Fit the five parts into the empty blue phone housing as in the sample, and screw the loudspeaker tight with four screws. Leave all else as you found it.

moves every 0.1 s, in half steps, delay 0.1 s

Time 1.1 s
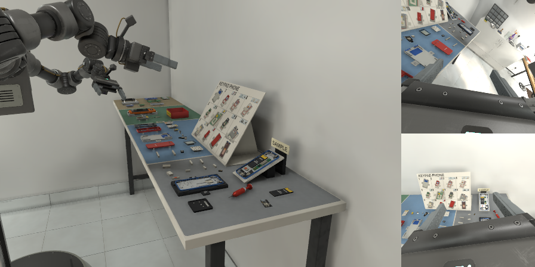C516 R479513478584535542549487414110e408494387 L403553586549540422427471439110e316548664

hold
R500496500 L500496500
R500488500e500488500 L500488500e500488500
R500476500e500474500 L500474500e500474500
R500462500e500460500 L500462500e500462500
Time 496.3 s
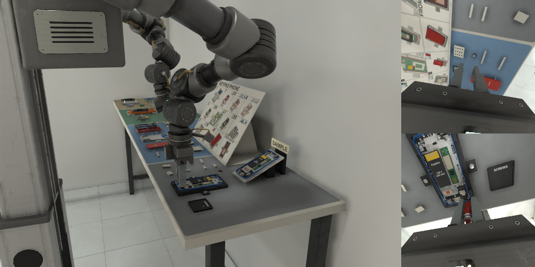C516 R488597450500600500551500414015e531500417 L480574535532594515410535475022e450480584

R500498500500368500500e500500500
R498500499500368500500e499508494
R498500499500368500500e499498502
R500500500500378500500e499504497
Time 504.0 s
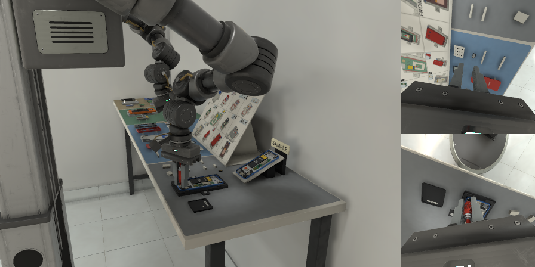C516 R488597450500600500421500561015e530508411 L480574535532594515410535475022e450480584

hold
R500500500
R500496500500490500500
R500496500500450500500
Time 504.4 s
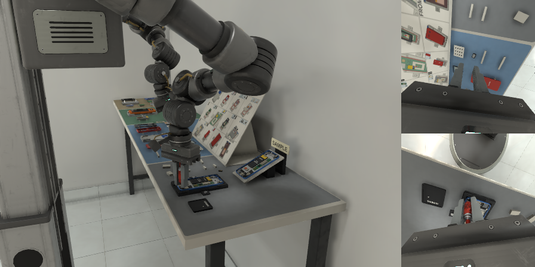C516 R488597450500600500420500561015e530508411 L480574535532594515410535475022e450480584

R500496500500404500500
R500498500500376500500e508466521
R500500500500370500500
R501500498500370500500
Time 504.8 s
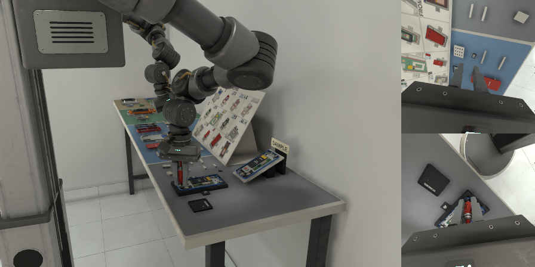C516 R488597450500600500400500501015e531503415 L480574535532594515410535475022e450480584

R500500500500368500500e503482511
R500498500500368500500
R500500500498370499500e498500503
R500500500498370499500
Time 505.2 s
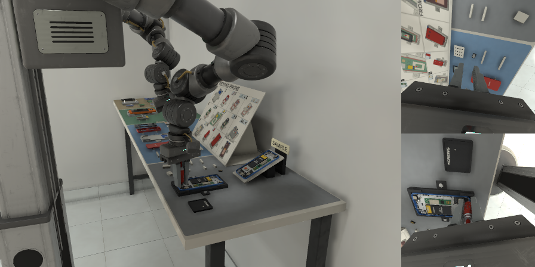C516 R488597450500600500437500422015e531499417 L480574535532594515410535475022e450480584

R500500500500370500500e500506496
R500498500500368500500e503496499
R500500500500368500500e500504496
R500500500500370500500e498502499
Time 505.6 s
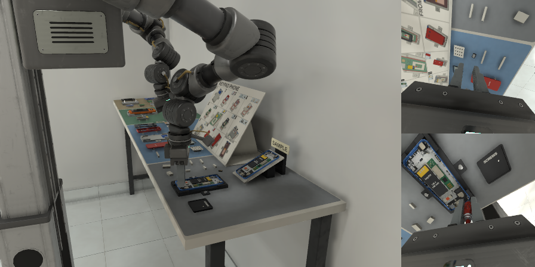C516 R488597450500600500520500402015e531500417 L480574535532594515410535475022e450480584

R500500500500370500500e499504497
R500500500500370500500e500500500
R500500500500368500500e499498502
R498500499500368500500e499504497
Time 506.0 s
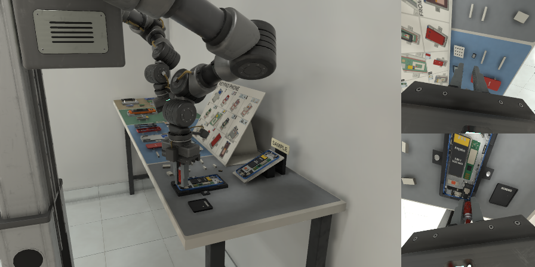C516 R488597450500600500589500454015e531500417 L480574535532594515410535475022e450480584

R498498499500378500500e500500500
R498500499500418500500
hold
R500502500
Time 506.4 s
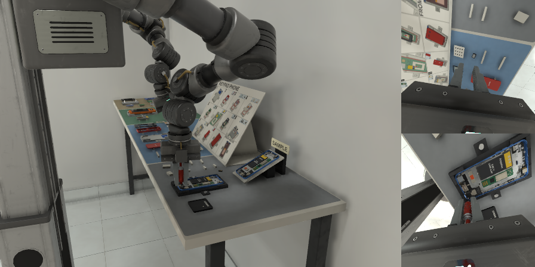C516 R488597450500600500598500521015e531500417 L480574535532594515410535475022e450480584

R500504500500510500500
R501504498500550500500
R501502498500594500500
R501502498500624500500e496526483
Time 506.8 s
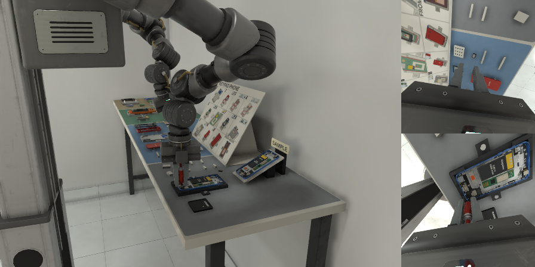C516 R488597450500600500600500502015e531502415 L480574535532594515410535475022e450480584

R500502500500632500500
R500504500500632500500e495518490
R500504500500630500500e497510493
R501504498500630500500e498504499
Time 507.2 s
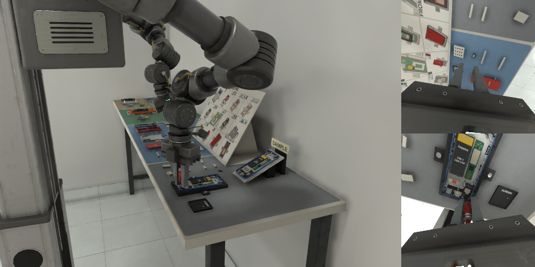C516 R488597450500600500565500424015e530505413 L480574535532594515410535475022e450480584

R501504498500632500500e498504499
R501504498500632500500e498504499
R501504498500632500500e498504499
R501504498500630500500e501498503
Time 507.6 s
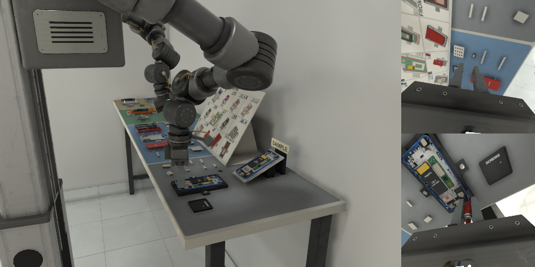C516 R488597450500600500482500402015e530506413 L480574535532594515410535475022e450480584

R501504498500632500500e498502499
R501504498500632500500e500500500
R501504498500632500500e498506496
R501504498500632500500e500500500
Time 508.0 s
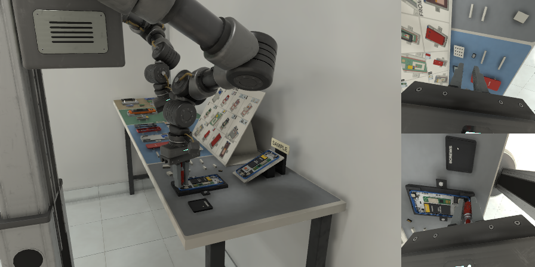C516 R488597450500600500412500453015e530506413 L480574535532594515410535474022e450480584

R498506499500630500500e498506496
R498504499500632500500
R498504499500624500500e496520488
R500504500502582501500
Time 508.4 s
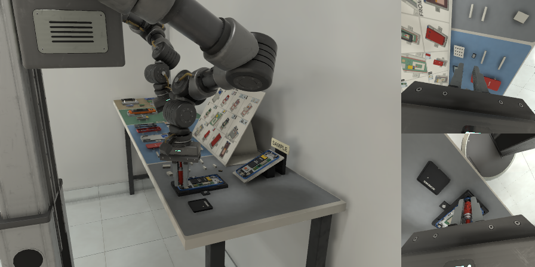C516 R488597450500600500408500538015e530508411 L480574535532594515410535474022e450480584

R501504498500536500500
R501504498500508500500
hold
hold
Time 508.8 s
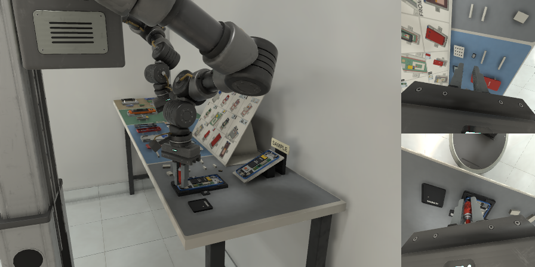C516 R488597450500600500421500561015e530508411 L480574535532594515410535475022e450480584

R500498500
R500494500500490500500
R503492502500450500500e506478513
R507494504500406500500e508466521
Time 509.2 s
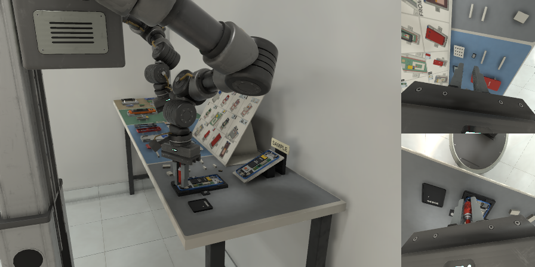C516 R488597450500600500418500557015e530507412 L480574535532594515410535475022e450480584

R507496507500380500500e507462523
R507498507500372500500e504464524
R507500507500370500500e503464525
R509500508500370500500e502482513
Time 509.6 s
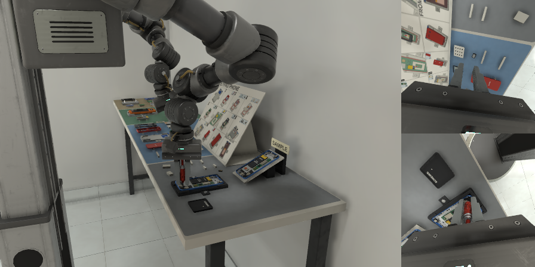C516 R490596451500600500402500480015e531500416 L480574536532594515410535475022e450480584

R511500509500372500500e500490507
R509500508500372500500e500500500
R509500508500370500500e499500502
R509498508500370500500e500500500
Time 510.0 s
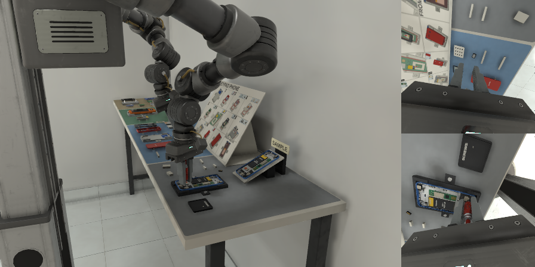C516 R491596453500600500452500412015e532499417 L480574535532594515410535474022e450480584

R509498508501370498500e500496504
R509500508501372498500e500496504
R509500508500370500500e500500500
R508500510500370500500e500500500
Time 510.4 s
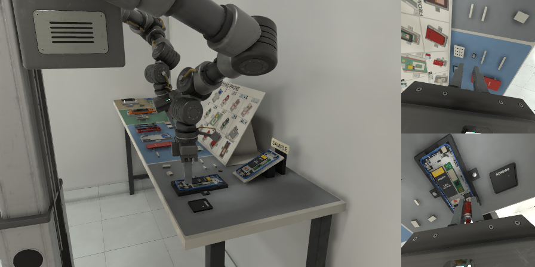C516 R493596455500600500537500407015e532498418 L480574535532594515410535475022e450480584

R507500507500372500500e500500500
R507500507500370500500e497504501
R506500506500372500500e499498502
R506502506500380500500e498504499
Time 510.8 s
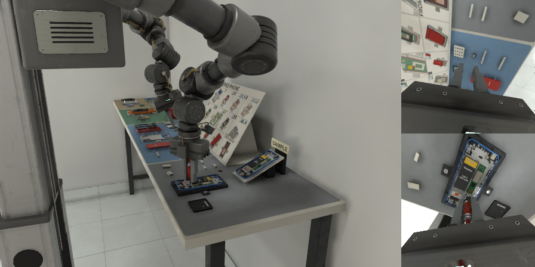C516 R495596457500600500595500469015e532498418 L480574535532594515410535475022e450480584

R505500503500420500500e499506497
R502500501500464500500
R500502500
R500506500500510500500
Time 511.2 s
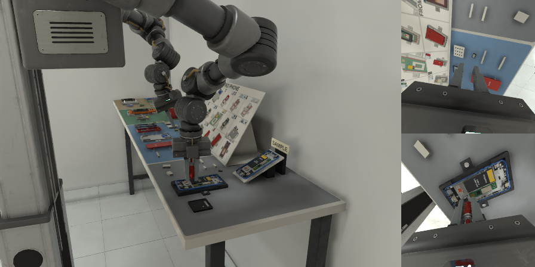C516 R496596457500600500599500515015e532499417 L480574535532594515410535474022e450480584

R500506500500552500500
R500502500500594500500e496520488
R500502500500622500500
R501504498500630500500
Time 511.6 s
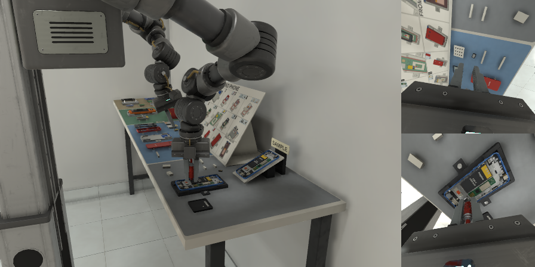C516 R496597457500600500597500474015e531502415 L480574535532594515410535475022e450480584

R501504498501632498500e497518489
R499504497501632498500e499510494
R499504497500632500500e500500500
R499504497502632501500e499504497
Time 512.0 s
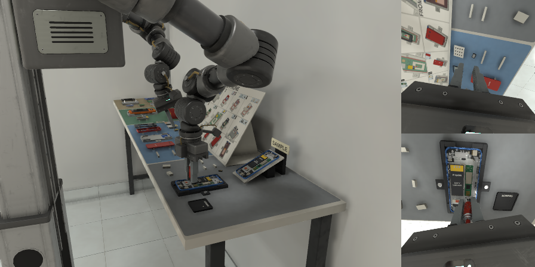C516 R496597457501600500541500409015e530505414 L480574535532594515410535475022e450480584

R499504497502632501500e500500500
R499504497500632500500e500500500
R501504498499634502500e498504499
R501504498499632502500e500500500
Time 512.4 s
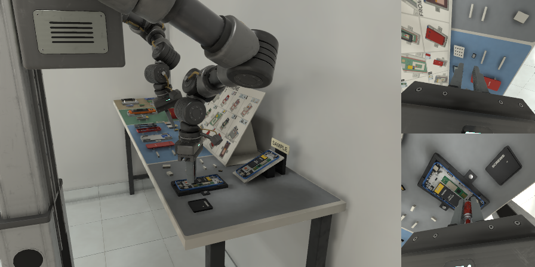C516 R496597457501600500454500411015e530505414 L480574535532594515410535475022e450480584

R498504499500632500500e499506497
R498504499500632500500e498502499
R500504500502632501500e499502497
R500504500502632501500e500502496
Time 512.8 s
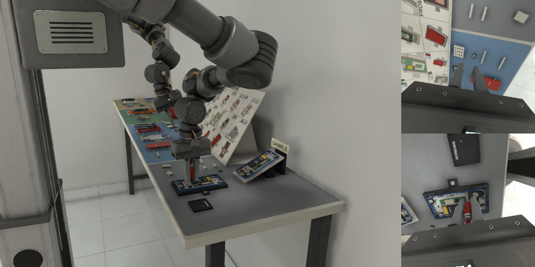C516 R496597457500600500402500480015e530505413 L480574535532594515410535475022e450480584

R500504500500632500500
R500504500500624500500e496516491
R501504498500584500500
hold
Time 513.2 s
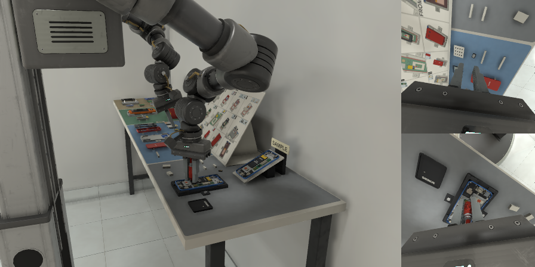C516 R495597457500600500420500560015e530507412 L480574535532594515410535475022e450480584

R501504498500508500500
hold
hold
R501500498
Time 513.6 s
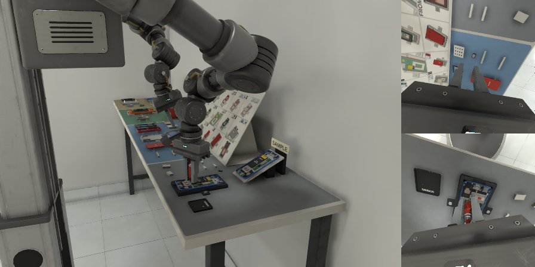C516 R495597457500600500425500566015e530507412 L480574535532594515410535475022e450480584

R501496498500490500500
R500496500500450500500
R500496500500404500500e508470517
R500498500500378500500
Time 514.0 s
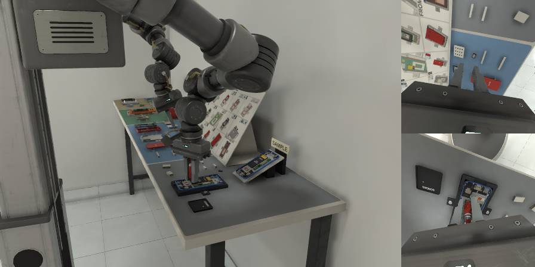C516 R496596457500600500413500549015e531505413 L480574535532594515410535475022e450480584

R500498500500370500500
R500498500500368500500e505460526
R500498500500368500500e502470520
R501500498498370499500e501486510
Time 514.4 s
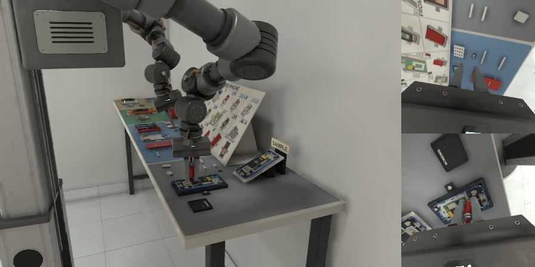C516 R496596457500600500407500464015e532498418 L480574535532594515410535475022e450480584

R500500500500368500500e500500500
R500500500500368500500e500502500
R500500500500370500500e499498502
R500500500500370500500e497502501
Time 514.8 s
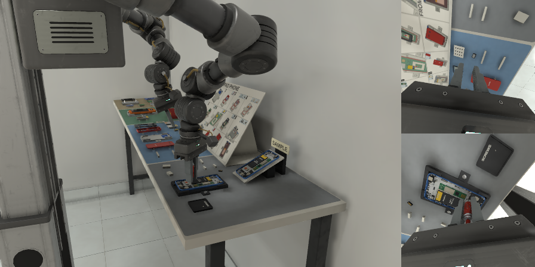C516 R496596457500600500469500405015e532497418 L480574535532594515410535475022e450480584

R500500500500368500500e498504499
R500500500500370500500e498506499
R500500500500370500500e500502500
R500498500500370500500e500494504
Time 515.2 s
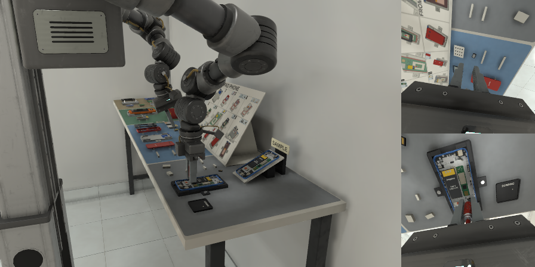C516 R496596457500600500555500416015e532498418 L480574535532594515410535474022e450480584

R500500500500368500500e500498500
R498500499500368500500e501496503
R498500499500378500500e499504497
R500498500500418500500
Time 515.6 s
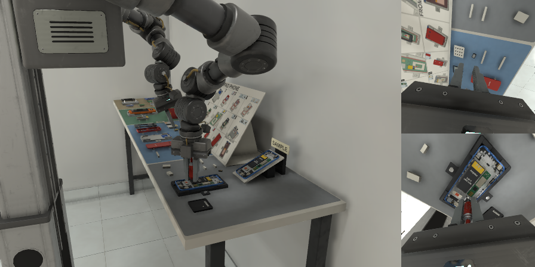C516 R495596457500600500599500490015e532497418 L480574535532594515410535475022e450480584

hold
R500504500
R498506499500510500500
R500504500500550500500
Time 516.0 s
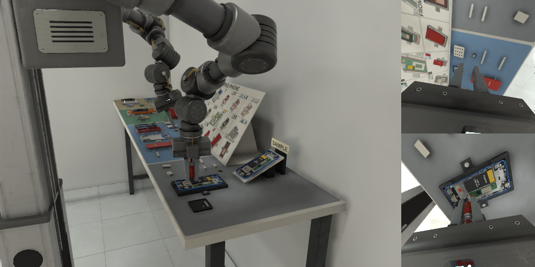C516 R496597457500600500599500514015e531498418 L480574535532594515410535474022e450480584

R500502500500594500500
R501502498500622500500e497530482
R501502498501630498500
R501502498501632498500e497522486
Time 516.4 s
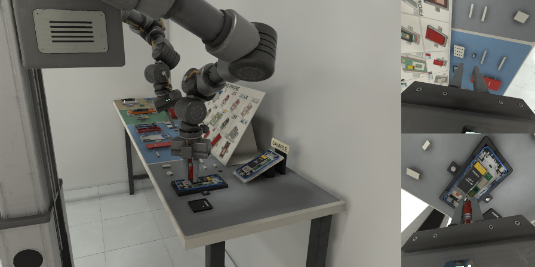C516 R496597457500600500589500454015e531503415 L480574535532594515410535475022e450480584

R501502498500632500500e495514492
R501502498500632500500e498502499
R501502498500632500500e499504497
R500502500500632500500e502498501
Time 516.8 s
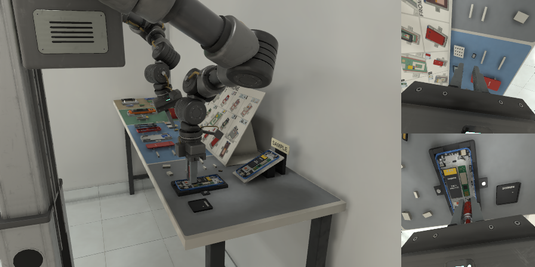C516 R496597457500600500519500402015e530505414 L480574535532594515410535475022e450480584

R500502500502632501500e501502498
R500502500500632500500e500500500
R499502497500632500500e500500500
R499502497500632500500e499502497
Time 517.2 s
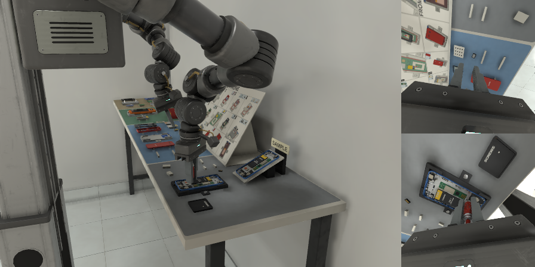C516 R496597457500600500436500423015e530505414 L480574535532594515410535475022e450480584

R499502497500630500500e500498500
R500502500500630500500e499504497
R500502500500632500500e500500500
R500502500500632500500e498512492
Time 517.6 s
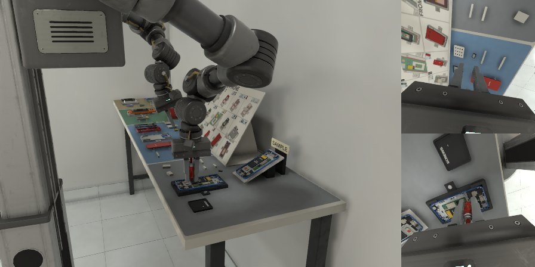C516 R495597457500600500400500502015e530505413 L480574535532594515410535474022e450480584

R500502500500624500500
R501502498500582500500
R501502498503536499500
hold
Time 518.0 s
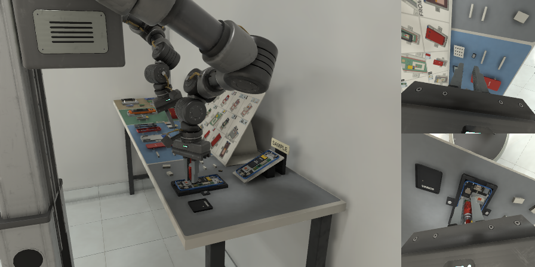C516 R496597457500600500424500565015e530508411 L480574535532594515410535475022e450480584

R498502499500500500500
hold
hold
R500498500e503488507
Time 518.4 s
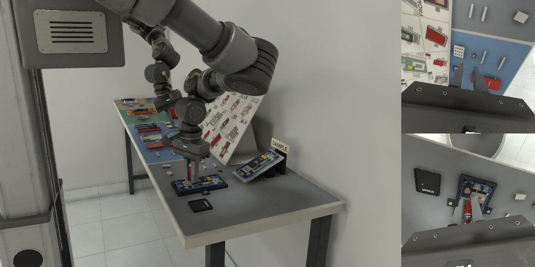C516 R496597457500600500425500566015e530508411 L480574535532594515410535474022e450480584

R500496500500492500500e508476514
R500496500500454500500e510462522
R500496500500412500500
R500498500500386500500
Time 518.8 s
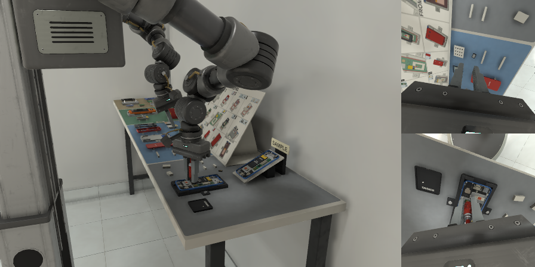C516 R495596457500600500414500551015e531502415 L480574535532594515410535475022e450480584

R498500499500380500500
R500498500500382500500
R501498498498382499500e502478515
R501498498498380499500e501498503
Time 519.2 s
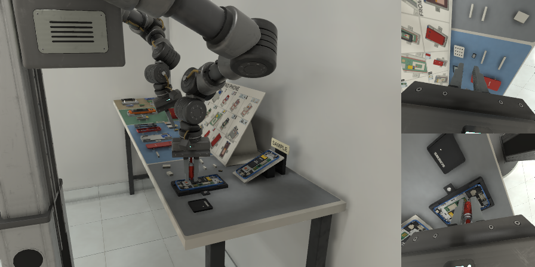C516 R496596457500600500403500474015e532497418 L480574535532594515410535474022e450480584

R500500500500378500500
R500500500500380500500e499502497
R502500501500380500500e499498502
R500500500500382500500e498504499
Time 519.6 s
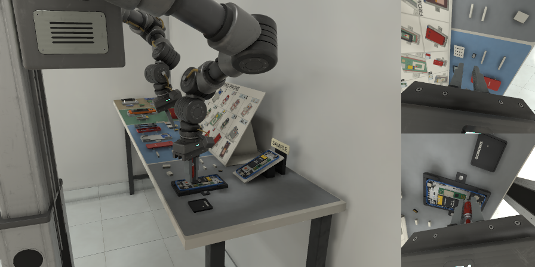C516 R496596457500600500453500412015e532497418 L480574535532594515410535475022e450480584

R500500500500380500500e500498504
R500500500500382500500e499500502
R500500500500380500500e498504499
R500500500500380500500e500500500
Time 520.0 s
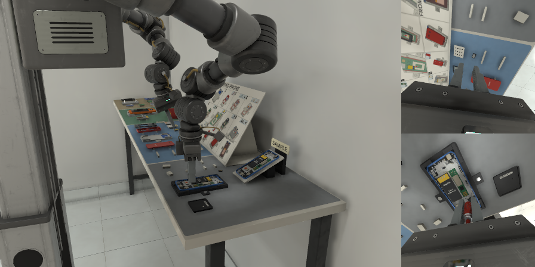C516 R496596457500600500531500405015e532497418 L480574535532594515410535475022e450480584

R498500499500380500500e499504497
R500498500500380500500
R500498500500382500500e500500500
R499500502500380500500e500502500
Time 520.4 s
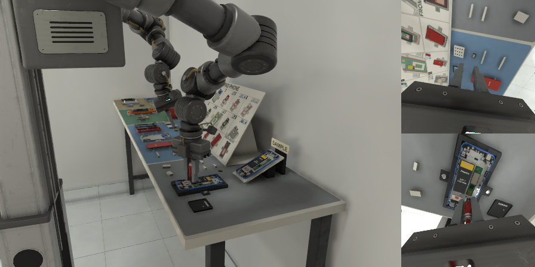C516 R496596457500600500591500458015e532497418 L480574535532594515410535475022e450480584

R498500499500386500500e499510494
R500500500500426500500
R501500498500468500500
R500504500
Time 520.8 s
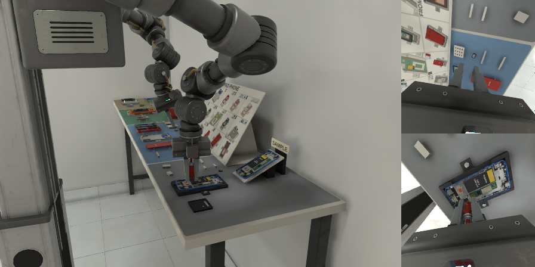C516 R496596457500600500598500519015e532498418 L480574535532594515410535475022e450480584

R498504499500510500500
R498504499500552500500
R500502500500596500500
R500502500500622500500e496528483
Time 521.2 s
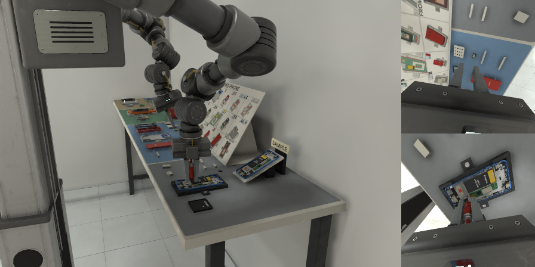C516 R495597457500600500600500499015e531501416 L480574536532594515410535475022e450480584

R501502498500630500500
R501502498501632498500e497522486
R501502498500632500500e496514491
R501502498500632500500e498502499
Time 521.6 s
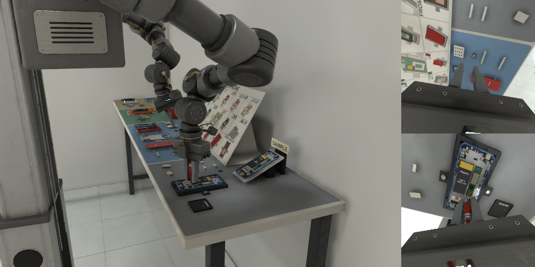C516 R496597457500600500564500423015e530505414 L480574535532594515410535475022e450480584

R501502498500632500500e499504497
R501502498500630500500e499500502
R501502498500630500500e500502500
R501502498500632500500e500500500
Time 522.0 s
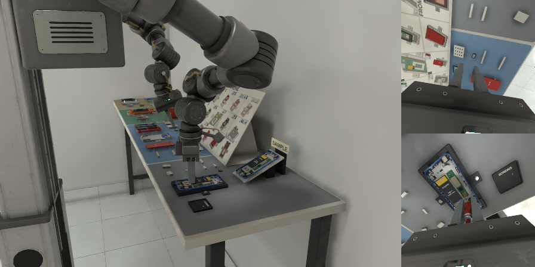C516 R496597457500600500480500402015e530505413 L480574535532594515410535475022e450480584

R500502500500630500500e500500500
R500502500500632500500e498502499
R498502499500632500500e500498500
R498502499501632498500e499504497
